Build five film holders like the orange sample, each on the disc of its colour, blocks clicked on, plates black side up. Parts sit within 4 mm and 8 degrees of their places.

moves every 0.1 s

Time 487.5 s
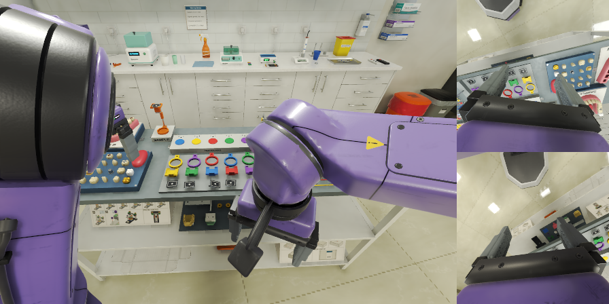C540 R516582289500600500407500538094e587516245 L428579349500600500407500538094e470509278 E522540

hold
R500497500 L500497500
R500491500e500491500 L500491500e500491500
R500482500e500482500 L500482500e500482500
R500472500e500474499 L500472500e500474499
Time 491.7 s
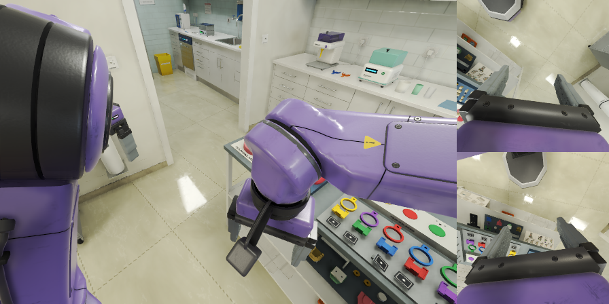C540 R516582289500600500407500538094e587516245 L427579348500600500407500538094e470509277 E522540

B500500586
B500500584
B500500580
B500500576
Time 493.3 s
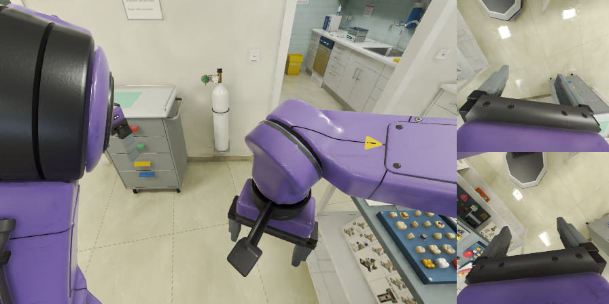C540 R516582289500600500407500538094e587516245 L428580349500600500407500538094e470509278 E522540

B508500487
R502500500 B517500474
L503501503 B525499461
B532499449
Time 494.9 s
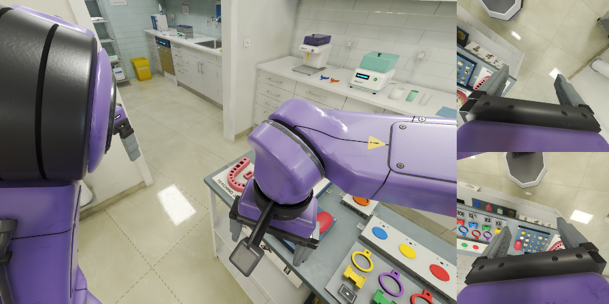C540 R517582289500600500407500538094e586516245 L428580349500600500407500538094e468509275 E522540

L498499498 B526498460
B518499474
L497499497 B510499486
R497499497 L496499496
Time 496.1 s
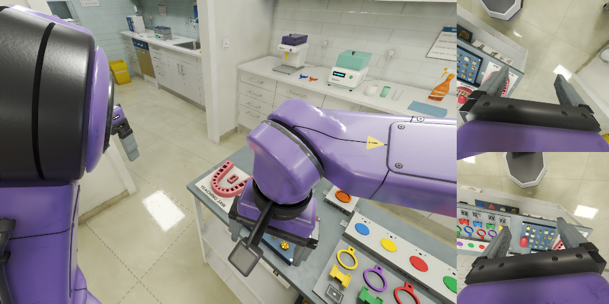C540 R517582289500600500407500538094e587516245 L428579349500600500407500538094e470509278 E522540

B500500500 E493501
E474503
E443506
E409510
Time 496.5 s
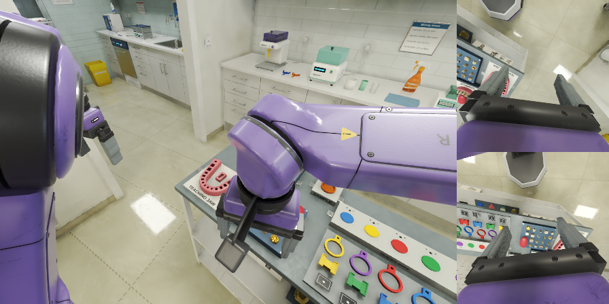C540 R509581291500600500403500526094e585515255 L414579339500600500403500526094e464508274 E515541

E378514
E355517
E342518
E339518
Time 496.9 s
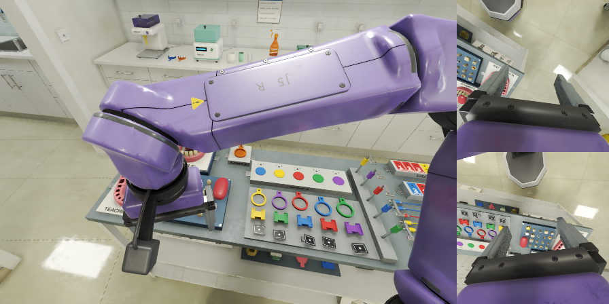C544 R480580288500600500403500477094e563514293 L373578286500600500403500477094e448507252 E487544

E349517
E369515
E399512
E435507
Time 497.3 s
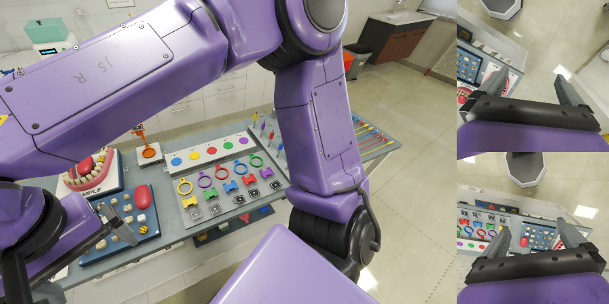C548 R451579267500600500433500425094e516513319 L365577204500600500434500425094e446506219 E452548

hold
hold
hold
hold
hold
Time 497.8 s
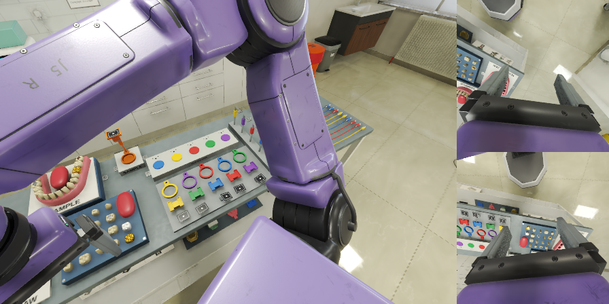C548 R448579263500600500440500420094e509513320 L368577193500600500440500420094e447506215 E447548

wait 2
R499501502
R495504506502502501500
R488509515504505503500
R480516525508509506500
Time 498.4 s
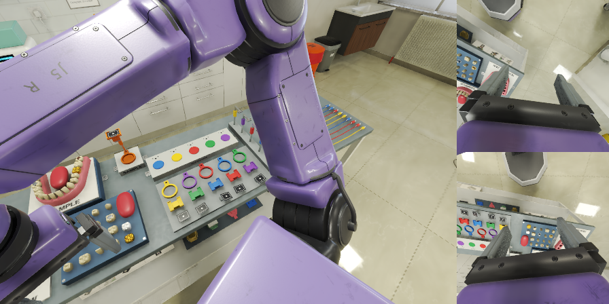C548 R447580265499600501438501421094e509513320 L368577193500600500440500420094e447506215 E447548

R472522538511513509500
R466527551514516511500
R461530565517519514500
R459532579520520516500e495499495
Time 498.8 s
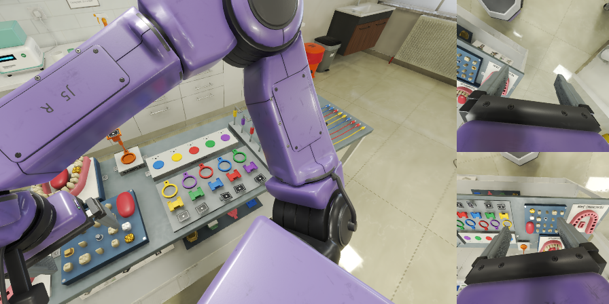C548 R437588278490598515427503432094e507513319 L368577193500600500440500420094e447506215 E447548

R459532592522521519500e495498493
R462530604525520521500e496498492
R467525613526518522500e496498493
R475520620528515522500e495498493
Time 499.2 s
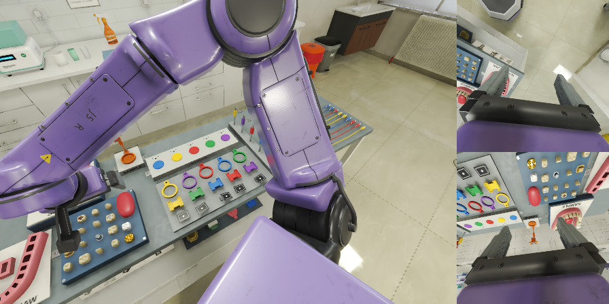C548 R423599313476586546412500453094e506513317 L368577193500600500440500420094e447506215 E447548

R484513624528512522500e495498492
R495508626527508521500e496498492
R506502624526504518500e497497491
R517498619523500515500e498496491
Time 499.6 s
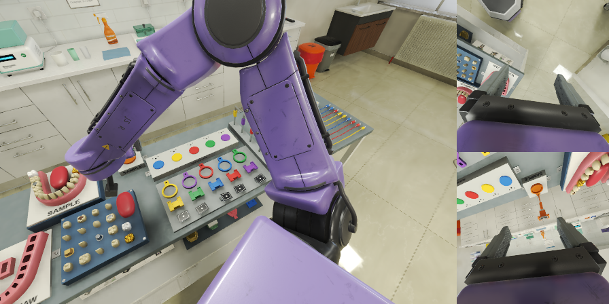C548 R421602352465562570408493460094e504513315 L368577193500600500440500420094e447506215 E447548

R527494612519496511500e501496492
R535491601511491508500e507494495
R538490583502487504500e516492499
R540494560492485500500e524491503
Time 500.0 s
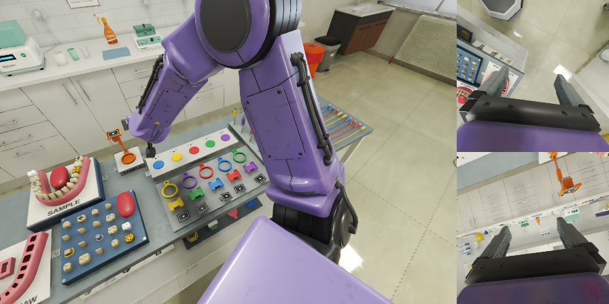C548 R430599383453551572414490451094e506511314 L368577193500600500440500420094e447506215 E447548

R540500538484485496500e530492507
R542505521479487493500e534493510
R545509510477489489500
R551512503477492486500e536496512
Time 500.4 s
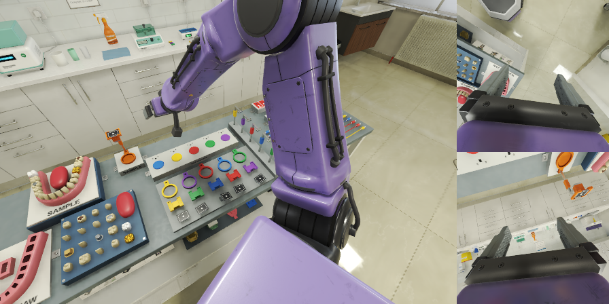C548 R443600390448568552421484441094e516509317 L367577193500600500440500420094e447506215 E447548

R556513500478495484500e535498511
R560513500480498482500e533500510
R562513500482500481500e530502509
R563511502484502481500e527503509
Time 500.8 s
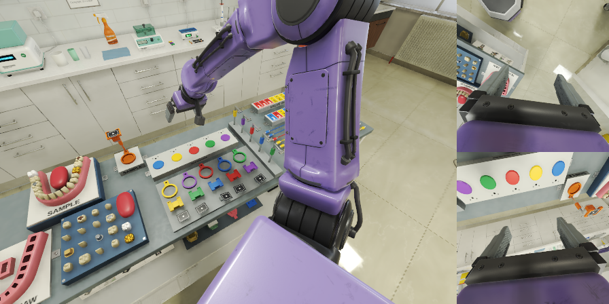C548 R462604391461585534420486442094e527508320 L367577193500600500440500420094e447506215 E447548

R561510502487503481500e524503508
R556508502490504483500e521503507
R549506502492504484500e517503506
R541505502494504487500e513503504
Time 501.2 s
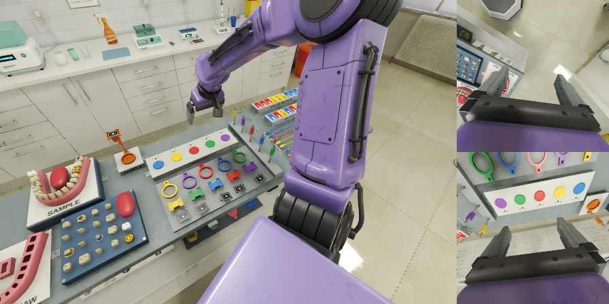C548 R479607391479594525416495446094e535509322 L367577193500600500440500420094e447506215 E447548

R531503502496503490500e509503503
R521502501497502493500e506502502
hold
hold
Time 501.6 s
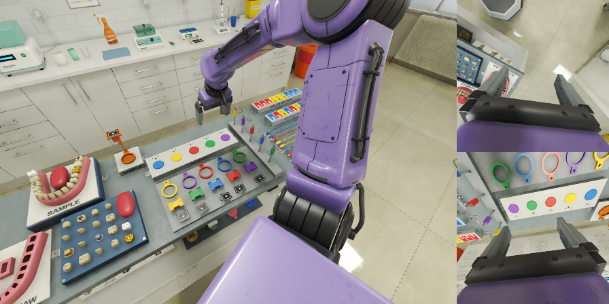C548 R486608392486597522414500448094e537510323 L367577193500600500440500420094e447506215 E447548

hold
hold
R500510499500500500460
R501523497500500500460
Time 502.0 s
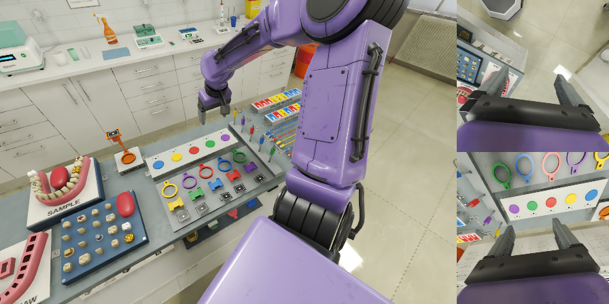C548 R486609392487597522414500448061e537510324 L368577193500600500440500420094e447506215 E447548

R503542495500500500460
R504556493500500500481
R505565492
R505569491
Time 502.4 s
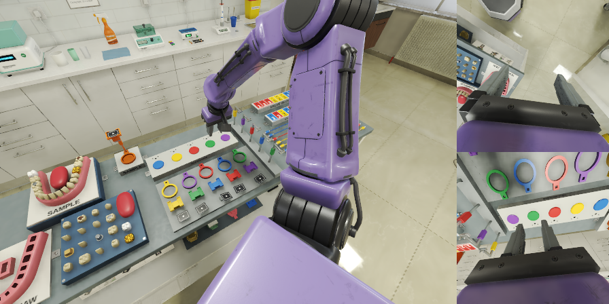C548 R487623390487597522414500448035e532514329 L368577193500600500440500420094e447506215 E447548

R505569491
R505567491
R504557492
R504545494
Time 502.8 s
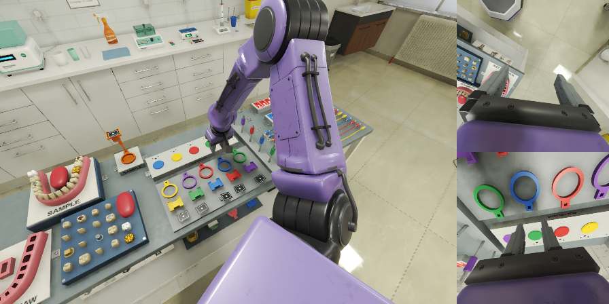C548 R489646387487597522414500448035e524522337 L368577193500600500440500420094e447506215 E447548

R502528496
hold
hold
hold
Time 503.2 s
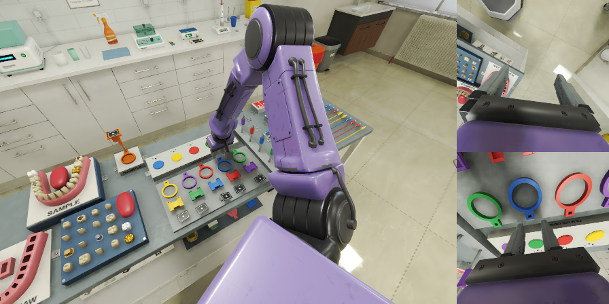C548 R489651386487597522414500448035e521526339 L368577193500600500440500420094e447506215 E447548

hold
hold
R503506498500501500500
R506512496501502500500
R507518496
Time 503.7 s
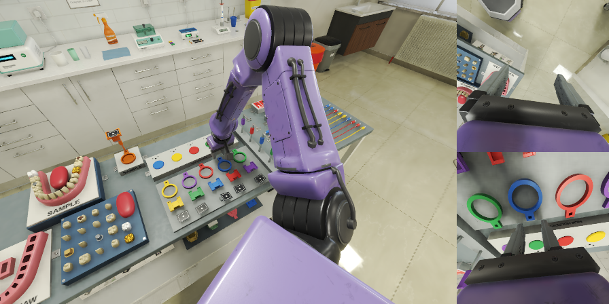C548 R490653386487597522414500449035e520526340 L368577193500600500440500420094e447506215 E447548

R504519497
R502515498
hold
hold
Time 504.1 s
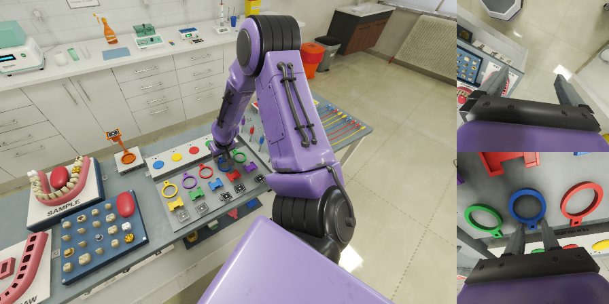C548 R491658385487596523413500450035e517529341 L368577193500600500440500420094e447506215 E447548

R500500500500500500478
hold
hold
hold
hold
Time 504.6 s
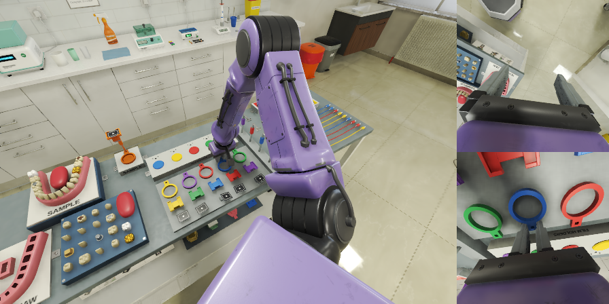C548 R491658385487596523413500450017e517529341 L368577193500600500440500420094e447506215 E447548

hold
R500489500
R498478500
R487468500
R473467499
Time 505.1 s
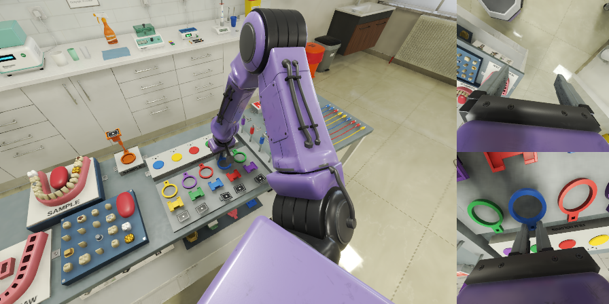C548 R490653385487596523413500450017e519526339 L367577193500600500440500420094e447506215 E447548

R455474498
R440484498e472501491
R431494498e465510494
R428499498e462515496
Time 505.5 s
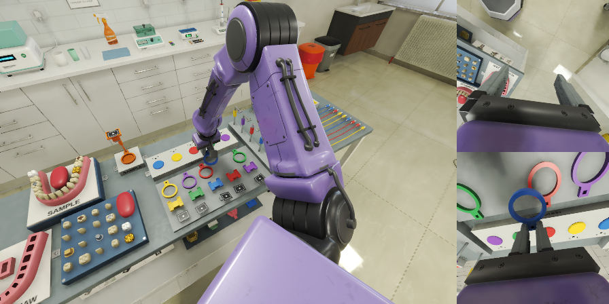C548 R477647385488597523413501450017e511524335 L367577193500600500440500420094e447506215 E447548

R427500498e460519495
R427499498e460521494
R426499498e461524493
R426500498e462527493
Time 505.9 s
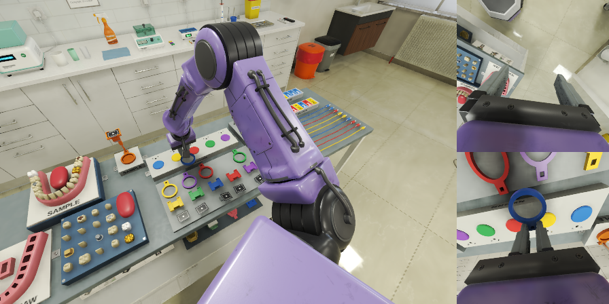C548 R451646385488597523413501450017e499531333 L368577193500600500440500420094e447506215 E447548

R427503498
R431507498
R442511498
R455512498
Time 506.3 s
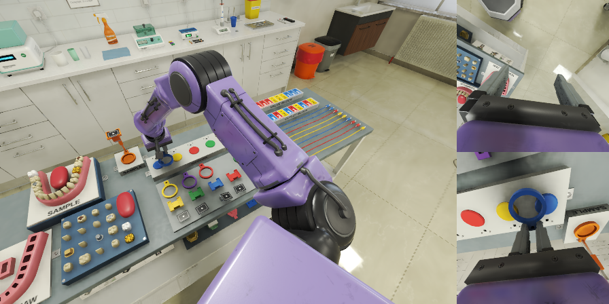C548 R429648384488597523413501450017e487542331 L368577193500600500440500420094e447506215 E447548

R473509499
hold
hold
hold
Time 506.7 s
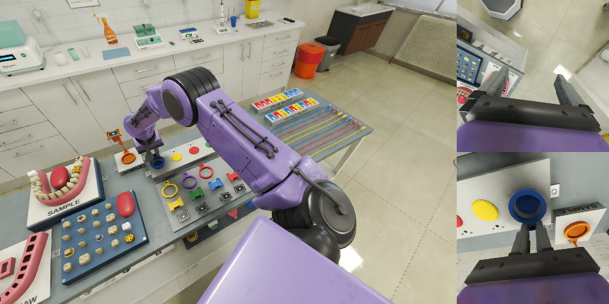C548 R423650384487597523413500450017e484547331 L368577193500600500440500420094e447506215 E447548

hold
hold
R500504500
R500507500501500501500
R500509500
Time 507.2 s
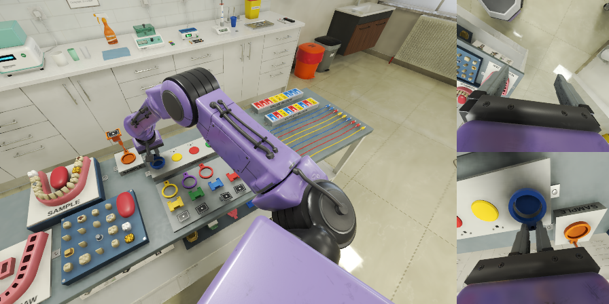C548 R422651384487596523413500450017e483548331 L368577193500600500440500420094e447506215 E447548

R500509500501499501517
hold
hold
hold
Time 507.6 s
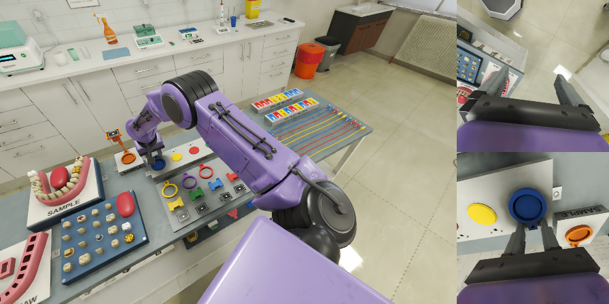C548 R422654384486596524414500449034e483549331 L368577193500600500440500420094e447506215 E447548

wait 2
R500489500
R501478498
R506473489
R514477476
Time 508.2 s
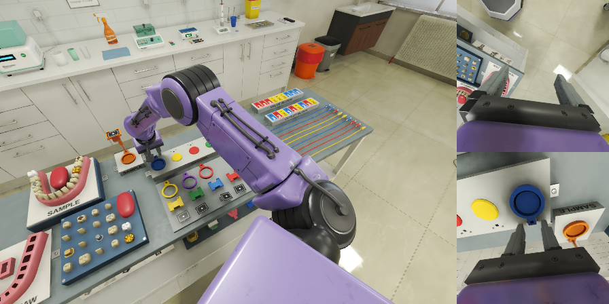C548 R423649383486596524414500449034e484545330 L368577193500600500440500420094e447506215 E447548

R523489460
R530501450499500499500
R533510444
R534513444
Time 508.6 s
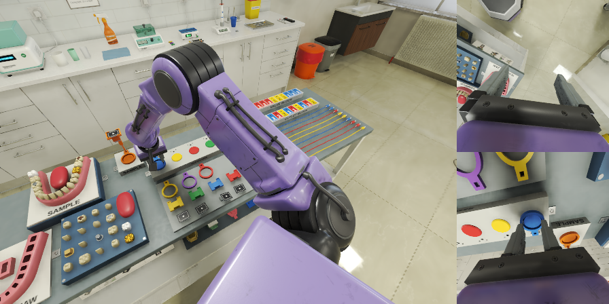C548 R430647370486596524414500449034e485533323 L367577193500600500440500420094e447506215 E447548

R529512451499500499500
R523509462
R515506476
hold
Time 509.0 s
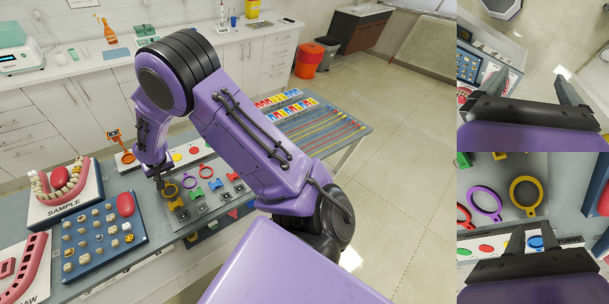C548 R438650357487596523414500449034e484528315 L368577193500600500440500420094e447506215 E447548

hold
hold
hold
hold
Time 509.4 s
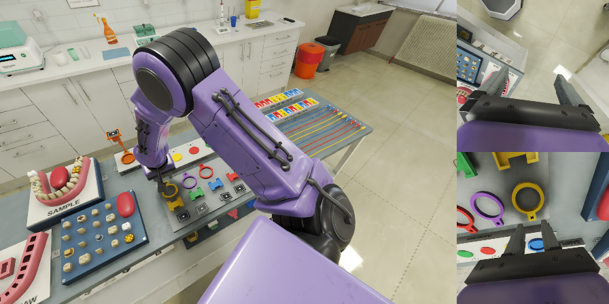C548 R439651355487596523414500449034e484528314 L368577193500600500440500420094e447506215 E447548

R500507500
R500515500
R500521500
R500522500499501500500
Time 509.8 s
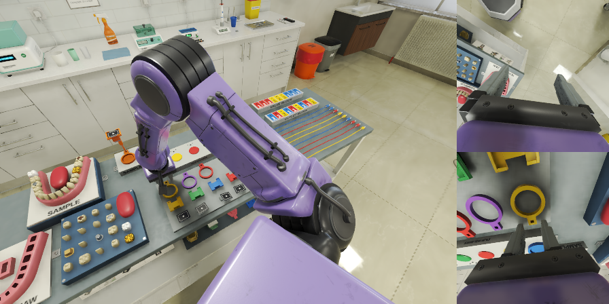C548 R439654355487597523414500449034e482530315 L368577193500600500440500420094e447506215 E447548

R500516500
hold
hold
R500500499500500500479
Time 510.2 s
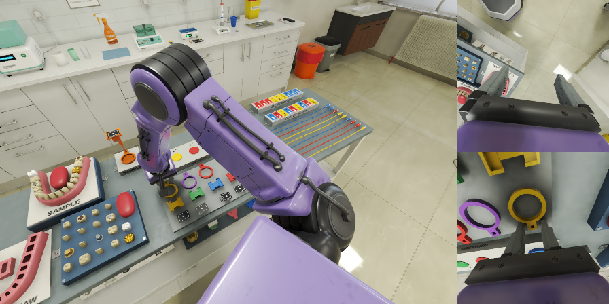C548 R439658355487597522413500450032e481533316 L368577193500600500440500420094e447506215 E447548

R500500499
hold
R500500500
R500500500500500500496
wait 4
R500489500
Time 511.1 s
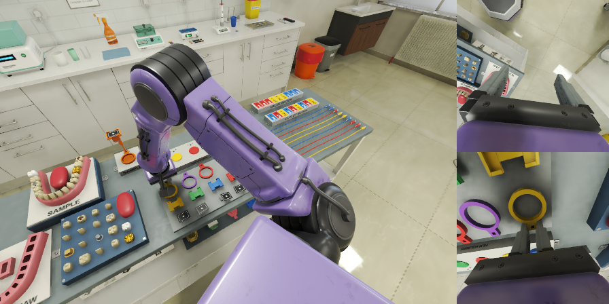C548 R439658355487597522413500450017e481533316 L368577193500600500440500420094e447506215 E447548

R501479502
R500469510
R501467520
R501474536
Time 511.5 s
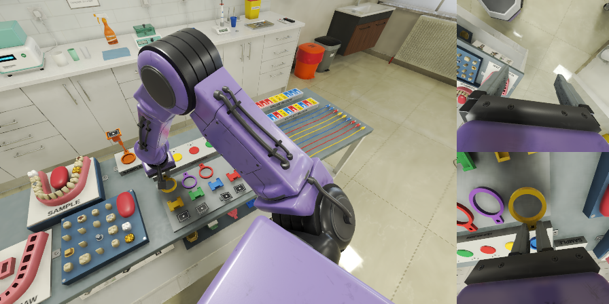C548 R439649358487597522413500450017e485528317 L368577193500600500440500420094e447506215 E447548

R501484550
R501494561
R501499565
R502504565501499500500e516528540
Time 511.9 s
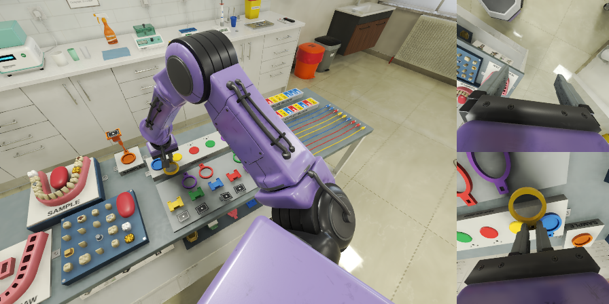C548 R439647376487597521414500450017e490531326 L368577193500600500440500420094e447506215 E447548

R502507561
R502511550
R502511539
R501509523
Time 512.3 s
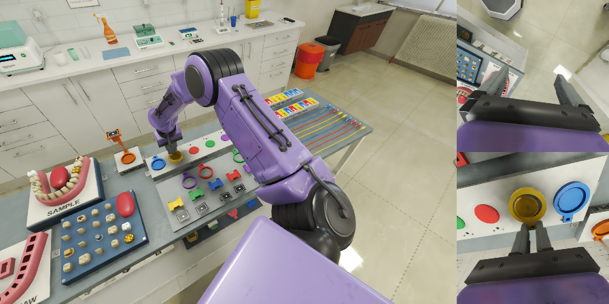C548 R440650392487597522414500449017e494541337 L367577193500600500440500420094e447506215 E447548

hold
hold
hold
hold
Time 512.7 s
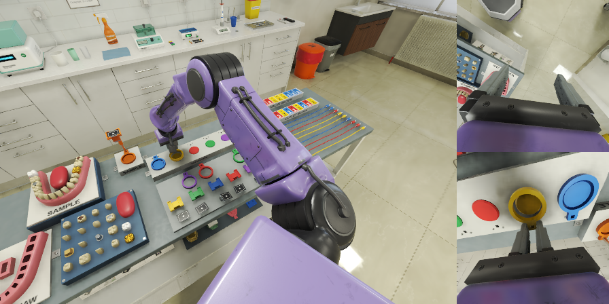C548 R440650394487597522414500449017e494543338 L368577193500600500440500420094e447506215 E447548

hold
R499503501500501501500
R498506501
R498508500
R499508500501500500517
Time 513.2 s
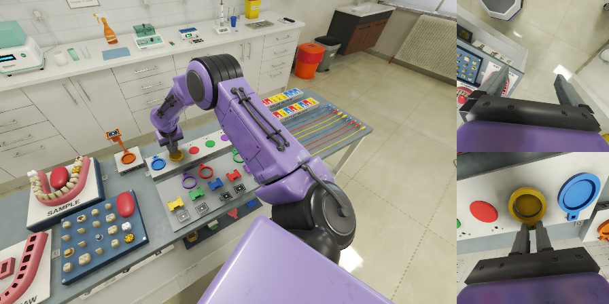C548 R439652394486597522414500450017e494544339 L368577193500600500440500420094e447506215 E447548

R500506500
hold
hold
hold
hold
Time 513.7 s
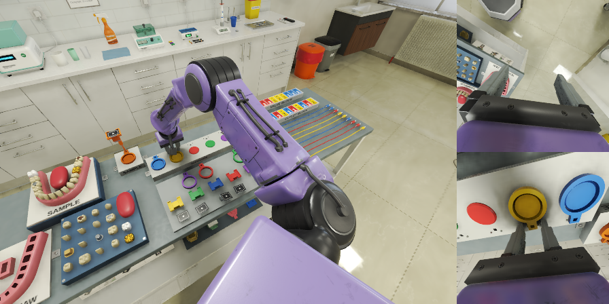C548 R439653394487596523414500450034e493545338 L368577193500600500440500420094e447506215 E447548

R500488499
R502478498
R513473493
R527477485499499500500
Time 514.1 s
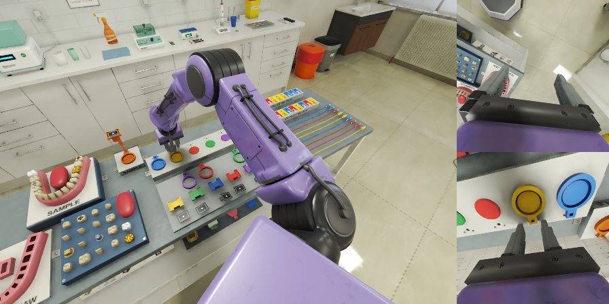C548 R441648393487596523414500449034e495541337 L368577193500600500440500420094e447506215 E447548

R544490476499498500500
R555501470
R562510466499498500500
R563513466
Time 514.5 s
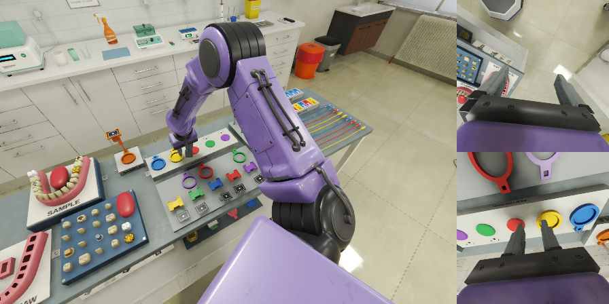C548 R457647384486596522415499448034e502530335 L367577193500600500440500420094e447506215 E447548

R555512470499498499500
R543509476
R527506485
R514503492
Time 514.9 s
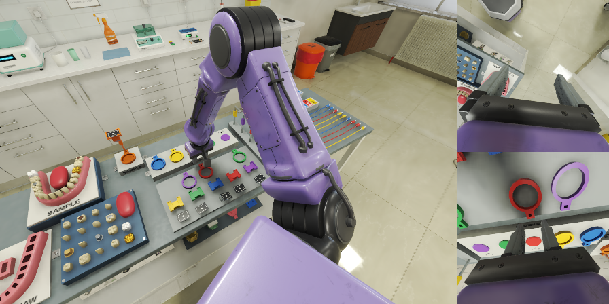C548 R471650377486597522416500446034e506525333 L367577193500600500440500420094e447506215 E447548

hold
hold
hold
hold
R500508500
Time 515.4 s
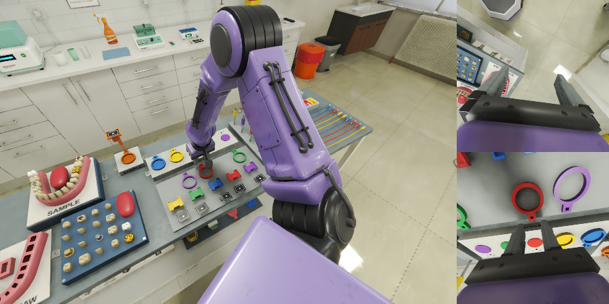C548 R472650376486597522416500446034e507524333 L368577193500600500440500420094e447506215 E447548

R500515500
R500522500
R499522500
R499516500
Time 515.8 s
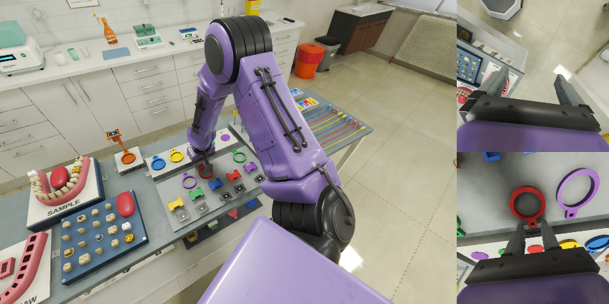C548 R472656376486597521416500446034e504528335 L368577193500600500440500420094e447506215 E447548

R500509499
hold
R501500499500500500479
hold
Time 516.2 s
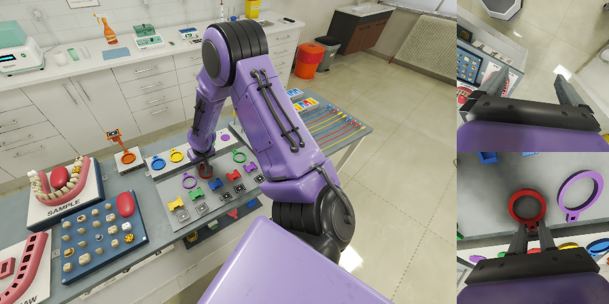C548 R471658376486597522416500446017e503530335 L368577193500600500440500420094e447506215 E447548

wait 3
R500500500500500500495
hold
hold
R500489500
R499478502
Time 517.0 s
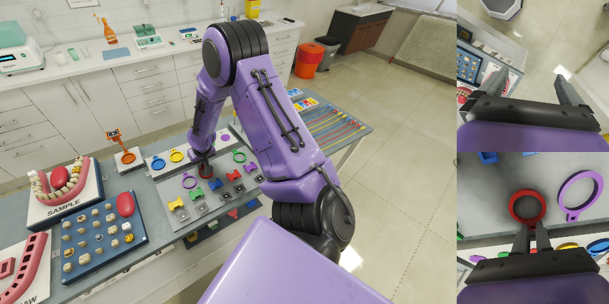C548 R472658376486597521416500446017e503529335 L368577193500600500440500420094e447506215 E447548

R495468509
R490466519500501500500
R482474535500502500500
R475485548500503500500
